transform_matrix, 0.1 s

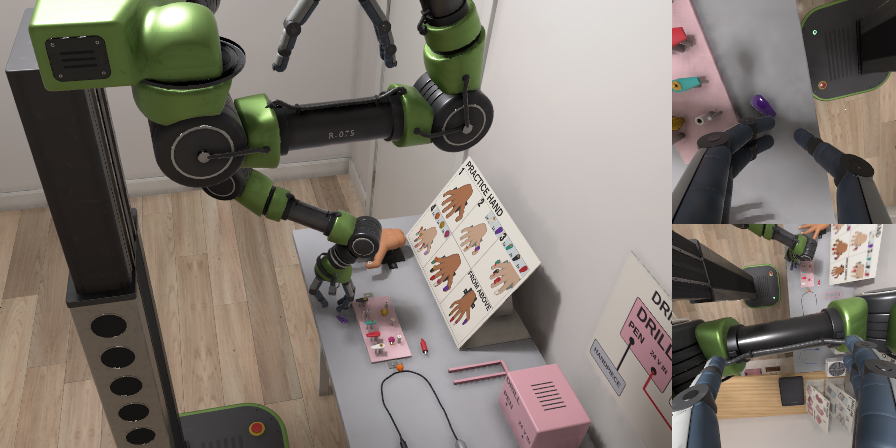R 277 -198 1628, 0 0 -100, 100 0 0, 126, tips 0 -75 146, 12 74 147, -12 74 147. L 362 94 817, 1 -3 -100, -94 33 -2, 20, tips 0 19 145, 12 -18 147, -12 -18 146. Base. Camera 88 -982 2021, 19 74 -65, 98 -22 3
right matrix: 0.000 1.000 -0.003 0.277 1.000 0.000 0.000 -0.198 0.000 -0.003 -1.000 1.628; gripper: 0.126; thumb: 0.000 -0.075 0.146; index: 0.012 0.074 0.147; middle: -0.012 0.074 0.147
left matrix: -0.334 -0.942 0.006 0.362 -0.942 0.334 -0.031 0.094 0.028 -0.016 -0.999 0.817; gripper: 0.020; thumb: 0.000 0.019 0.145; index: 0.012 -0.018 0.147; middle: -0.012 -0.018 0.146
base: 0.000 0.000 0.000

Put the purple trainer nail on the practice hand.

right matrix: 0.000 1.000 -0.003 0.277 1.000 0.000 -0.001 -0.198 -0.001 -0.003 -1.000 1.628
left matrix: -0.286 -0.957 0.042 0.364 -0.946 0.275 -0.173 0.090 0.154 -0.089 -0.984 0.820; thumb: 0.000 0.019 0.146; middle: -0.012 -0.018 0.147
